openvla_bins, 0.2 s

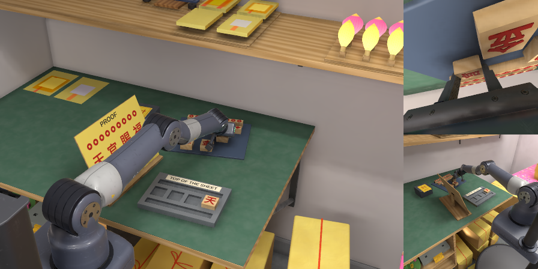R 83 -2 1961, 15 21 97, -98 -10 17, 45. Base. Camera 1109, 0 -84 -55

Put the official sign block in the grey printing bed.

128 114 118 129 126 127 83 128 128 128
